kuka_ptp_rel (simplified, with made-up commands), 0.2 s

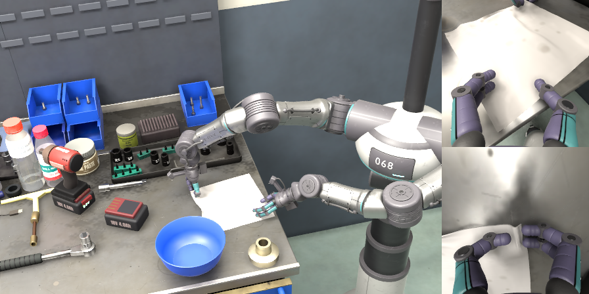R joints 116 29 -47 67 -140 58 -123, 295 -490 -4, 2 2 -100, -61 -80 -3, 10, tips 0 -10 81, 8 12 82, -8 12 82. L joints 76 -23 81 71 44 34 -55, 264 -289 12, 23 -79 -57, -97 -21 -11, 44, tips 0 28 97, 8 -27 97, -8 -28 97. Torso joints 316. Camera 1176 256 985, -66 -48 -58, -55 83 -7

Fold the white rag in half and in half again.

R: PTP_REL {A1 -0.05, A2 -0.26, A3 0.10, A4 0.14, A5 0.08, A6 -0.09, A7 0.16}
R: GRIP(5.9)
R: SET_thumb({thumb_x 0.0, thumb_y 1.6, thumb_z 0.2})
R: SET_index({index_x 0.0, index_y -2.4, index_z -0.3})
R: SET_middle({middle_x 0.0, middle_y -2.3, middle_z -0.3})
L: GRIP(48.2)
